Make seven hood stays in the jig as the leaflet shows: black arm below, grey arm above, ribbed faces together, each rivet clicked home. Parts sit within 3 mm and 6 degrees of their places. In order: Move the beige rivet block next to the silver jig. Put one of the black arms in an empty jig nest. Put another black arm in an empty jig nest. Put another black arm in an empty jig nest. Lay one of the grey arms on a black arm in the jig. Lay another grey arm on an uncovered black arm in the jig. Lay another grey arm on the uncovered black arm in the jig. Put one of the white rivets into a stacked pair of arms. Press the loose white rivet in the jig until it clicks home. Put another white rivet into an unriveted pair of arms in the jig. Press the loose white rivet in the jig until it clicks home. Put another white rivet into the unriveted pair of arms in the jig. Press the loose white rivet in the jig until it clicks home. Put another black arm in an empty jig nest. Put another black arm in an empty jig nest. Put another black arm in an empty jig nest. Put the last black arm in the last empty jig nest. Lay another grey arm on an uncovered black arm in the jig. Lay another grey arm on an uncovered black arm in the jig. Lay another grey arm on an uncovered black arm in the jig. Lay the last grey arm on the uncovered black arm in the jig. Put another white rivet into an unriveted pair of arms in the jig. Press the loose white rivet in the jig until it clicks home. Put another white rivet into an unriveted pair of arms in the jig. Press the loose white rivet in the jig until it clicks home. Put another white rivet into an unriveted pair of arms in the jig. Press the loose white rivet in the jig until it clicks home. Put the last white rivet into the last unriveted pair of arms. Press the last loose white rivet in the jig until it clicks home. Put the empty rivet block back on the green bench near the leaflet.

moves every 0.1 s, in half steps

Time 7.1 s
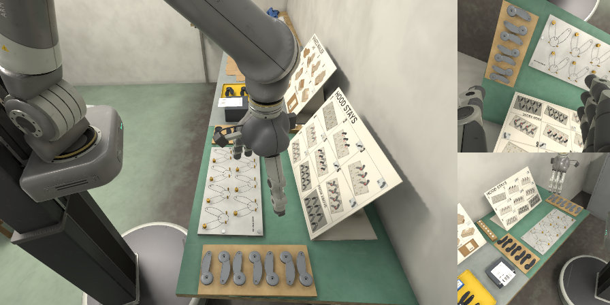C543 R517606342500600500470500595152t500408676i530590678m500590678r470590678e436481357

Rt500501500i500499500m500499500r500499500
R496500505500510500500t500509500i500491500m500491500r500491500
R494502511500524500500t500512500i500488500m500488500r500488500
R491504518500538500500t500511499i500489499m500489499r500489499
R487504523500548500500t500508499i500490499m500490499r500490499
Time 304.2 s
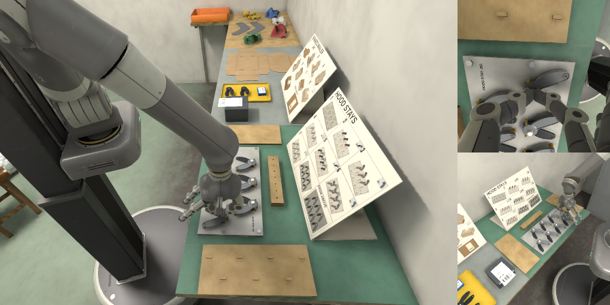C543 R489659352496600500400496504000t500488675i530616665m500508677r470616664e433512338

Ri500497502r500494504
Ri500496503r500499500
Ri500495503r500499501
Ri500496502r500496502
R502498501t500505499m500492498r500497502
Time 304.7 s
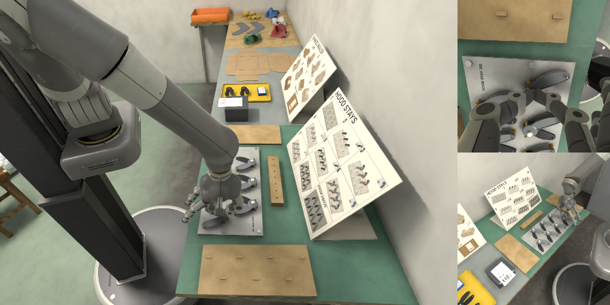C543 R489659352496600500400496504000t500489675i530608670m500508677r470610669e433512338

R502478501r500501499e483492499
R503464505500510500500m500491496r500501499e479484507
R507462511500526500500t500506498i500499501m500490496r500499500e485478519
R513468516500542500500t500507497i500497502m500489495r500496502
R518474519501556498500i500495503m500488495r500495503
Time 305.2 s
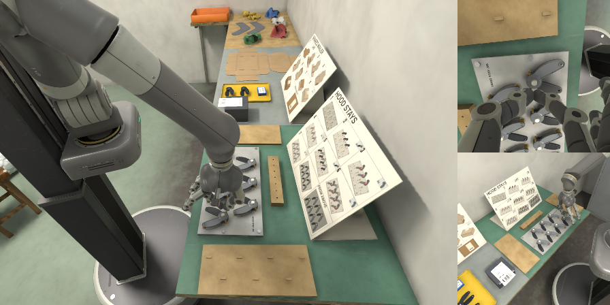C543 R491651355496600500403496523000t500489676i530607670m500507678r470607670e430507342

R518476522501570498500t500508497i500494503m500487494r500494503
R520478526500582500500t500509496i500494503m500485493r500494503
R523482529498588499500i500494503r500494503
R523484529498588499500t500504498i500491504m500493497r500491504
R520488526500588500500t500501499i500498501m500496498r500498501
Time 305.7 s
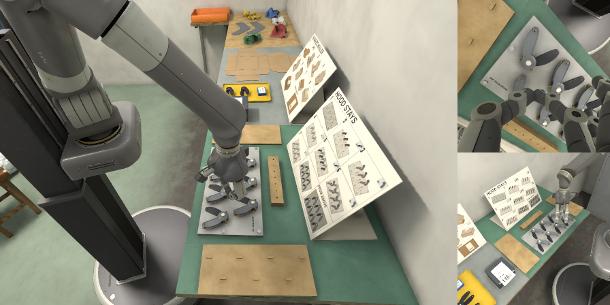C543 R497645362498600502447497585000t500489676i530598675m500507678r470598675e433502352

R520490526500588500500i500505497r500505498
R522490527498588499500i500510495m500496498r500510495
R522490527498590499500t500502499i500510495r500510495
R522492527500590500500i500507496r500507496
R523494526500588500500i500505497r500505497
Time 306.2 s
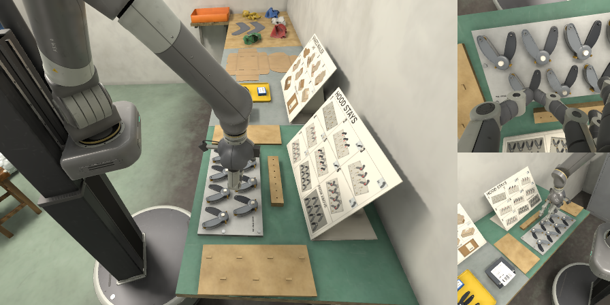C543 R502643369501600502523498597000t500488676i530606670m500508678r470606670e437499364

R523496526499588502500m500497499
R523496529499590502500t500502499e519500531
R523498529500588500500e519500528
R520500526500586500500m500497498e519500531
R520500523499578502500e520502529
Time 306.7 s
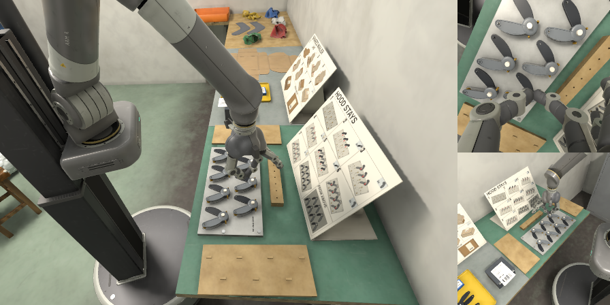C543 R509642377501600500592499539000t500488675i530609668m500508678r470609668e443499373

R518502522499566502500t500501499
R515508517500550500500
R510512513500536500500
R507510508500522500500
R505504504
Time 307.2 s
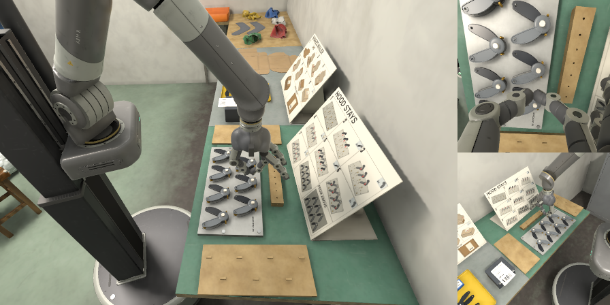C543 R512644381499600500600501497000t500488675i530609668m500508677r470609668e447501378

hold
hold
hold
Rt500493502i500498501m500508503r500498501
Rt500469509i500492505m500525507r500492505
Rt500440508i500485508m500561507r500485508
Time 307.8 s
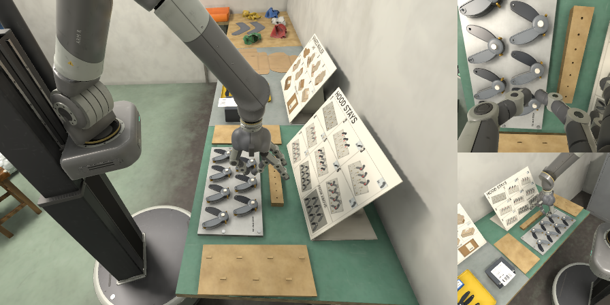C543 R513644381500600500600500495014t500480678i530607670m500517681r470607670e448501378

Rt500434501i500484508m500565501r500484508
Rt500449494m500547496
Rt500471492i500494503m500524495
Rt500482493m500516494
hold
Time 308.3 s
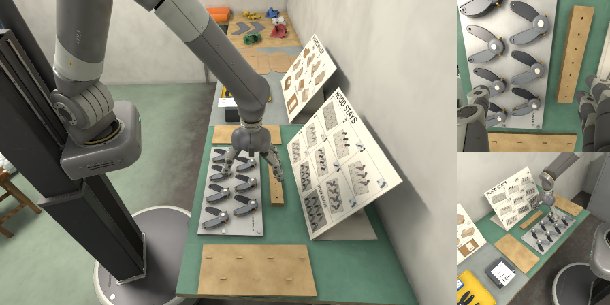C543 R513644381500600500600500495149t500412678i530591678m500584681r470592678e448501378

R499498502500502500500t500500498i500495500m500502497r500495501
R503494505500512500500t500511499i500488500m500490499r500487500
R508490512500524500500r500488500
R513490516500538500500t500509499i500490499m500489499r500490499
R515494517500552500500t500508499i500489499m500489499r500489499
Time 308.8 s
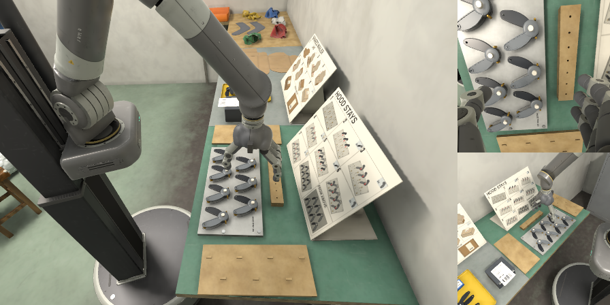C543 R515642383500600500597500477134t500419676i530578678m500577678r470577678e448500380

R517498521500568500500t500507500i500489500m500489500r500488500
R519498525500578500500t500507500i500488500m500488500r500488500
R520498526500582500500t500507499i500487500m500487500r500487500
R520500526500584500500t500507499i500488500m500488500r500487500
R521502525498584499500t500508499i500488500m500488500r500487500
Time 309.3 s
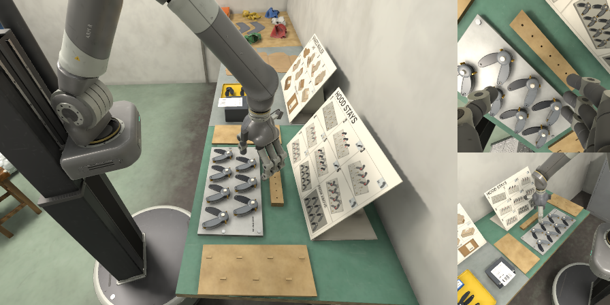C543 R519642389499600500563501422108t500429676i530560678m500560678r470560678e451502389

R520504526498586499500t500509500i500488500m500488500r500487500e512508530
R520504526501586498500t500510500i500488500m500488500r500488500
R520504523501584498500t500511500i500488500m500488500r500488500
R519504525500584500500t500512500i500488500m500488500r500488500
R519506528500584500500t500511500i500490500m500495500r500495500
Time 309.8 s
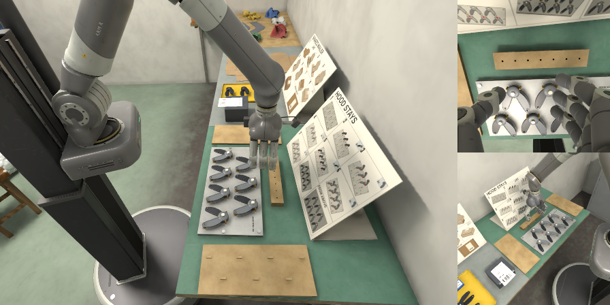C543 R525643397500600500477500403074t500443676i530541678m500540678r470540678e455504398

R520508526500584500500t500512500i500495500m500495500r500495500
R520508526500586500500t500512500i500496500m500496500r500497500
R520510526498586499500t500512500i500498500
R522512527498584499500t500501500i500499500m500499500r500499500
R520514526500580500500t500502500i500497500m500497500r500497500e516520538
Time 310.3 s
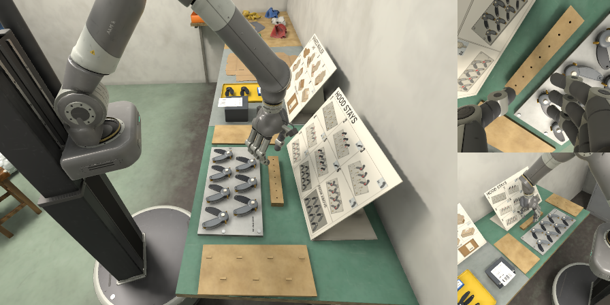C543 R531646405500600500413500451053t500458676i530534678m500535678r470535678e459509411

R519516525500574500500t500503500i500499500m500499500r500499500e514520534
R515516520500560500500t500505500
R512518517500546500500t500505500i500501500
R508520512500530500500t500502500i500500499m500499500r500499500
R507522508500516500500t500505499i500498500m500498500r500498500
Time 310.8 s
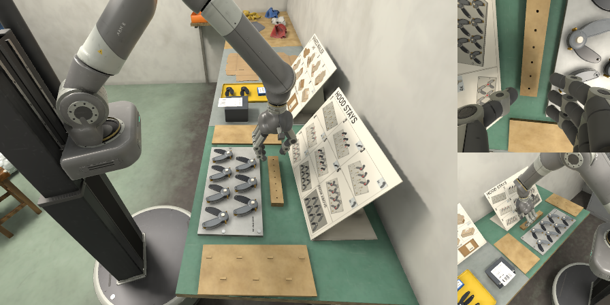C543 R535650410500600500400500500049t500462676i530533678m500533678r470533678e463515419

R505514504t500502500i500501500m500501500r500501500
hold
hold
hold
R504522498500502500500e510514510
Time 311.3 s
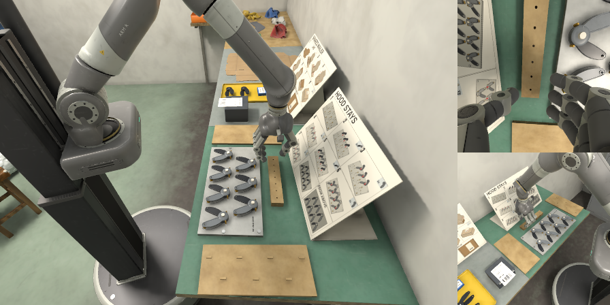C543 R535652410500600500400500504047t500464676i530534678m500534678r470534678e464516420

R507544498e521530519
R506550499500502500500e522530515
R501542498
R500532497
R500524500
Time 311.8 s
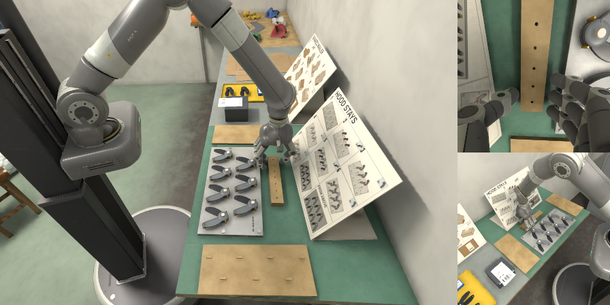C543 R536664410499600500400499506047t500464676i530534678m500534678r470534678e469523422

R502512501
hold
hold
Rt500504500i500496500m500496500r500496500
Rt500505500m500495500r500495500
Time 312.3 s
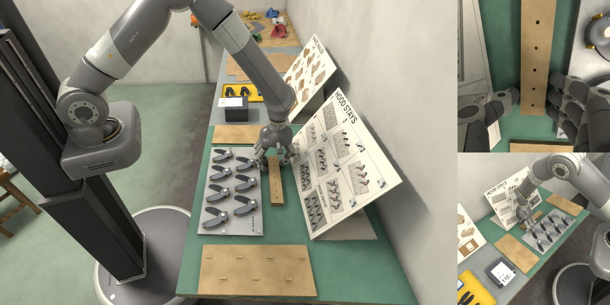C543 R536665410500600500400500506044t500465676i530532678m500532678r470532678e470524423

Rt500505500i500496500m500495500
Rt500505500i500496500m500495500r500495500
Rt500499500i500496500m500495500r500496500
Rt500499500i500496500m500501500r500501500
Rt500505499i500499500m500498500r500499500
Rt500515496i500496499m500495498r500495498
Rt500522493i500492497m500490497r500490497
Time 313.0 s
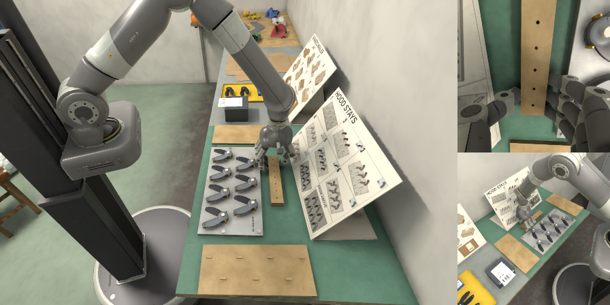C543 R536665410500600500400500506035t500470676i530528678m500528678r470528678e470524423

Rt500522493i500490497m500489497r500489497
Rt500521493i500489497m500488497r500488497
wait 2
R500486500
R498468499
R496452502
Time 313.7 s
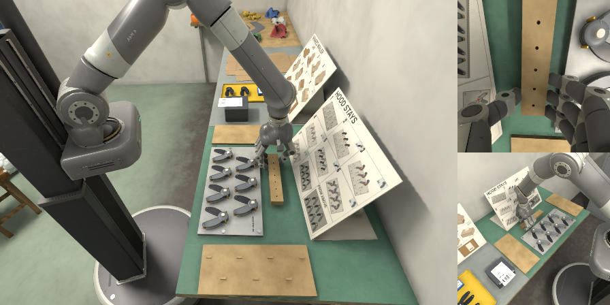C543 R536661410500600500400500506034t500471675i530528678m500528678r470528678e468522422

R492442504498498499500
R478444511500488500500
R468450518500480500500
R461458523499472502500
R456464526499464502500
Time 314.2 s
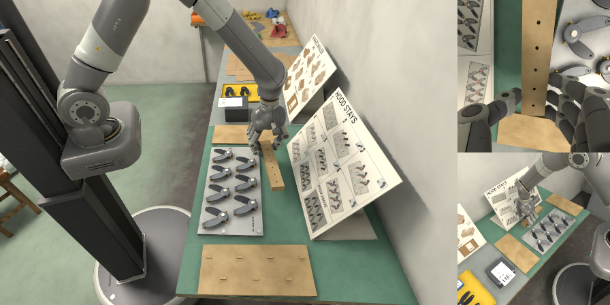C543 R528647414501600500401501488034t500471675i530528678m500528678r470528678e458511422

R451468533499456502500
R447468537499450502500
R449472541500444500500
R451476545500440500500
R457480548499438502500
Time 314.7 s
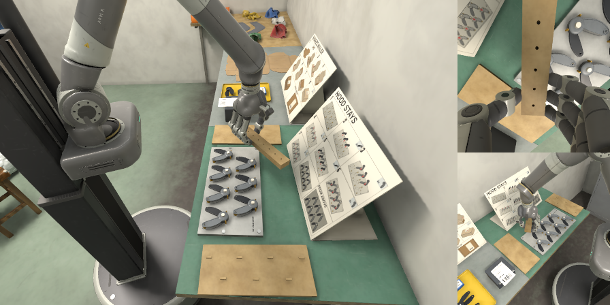C543 R514640425501600500421501439034t500471675i530528678m500528678r470528678e445502419

R465482551499438502500
R473486553499436502500
R483488553500436500500e492494494
R499492556500440500500
R514496557500446500500
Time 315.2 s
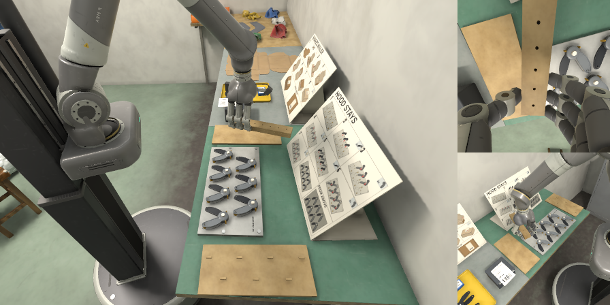C543 R510637440500600500469500405034t500471675i530528678m500528678r470528678e441499418

R526500557500454500500
R543502552500464500500
R561508546500476500500
R576514542501486498500
R584518536
